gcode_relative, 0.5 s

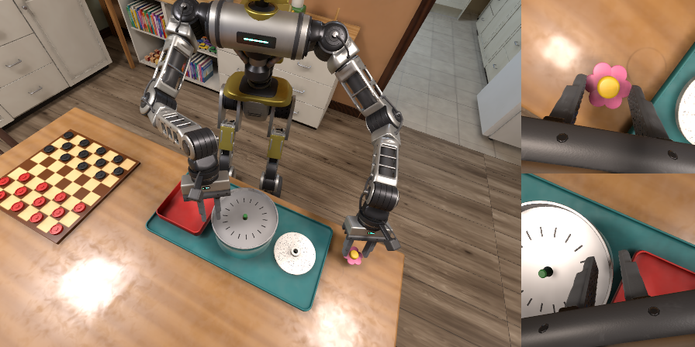R 576 -27 140, 35 13 -93, 35 -94 0, 26. L 569 394 51, 35 4 -93, 13 -99 0, 50. Base. Camera 834 99 724, -58 -3 -81, -16 98 8

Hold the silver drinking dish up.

T1 G91 G1 X0.1 Y0.0 Z-20.4
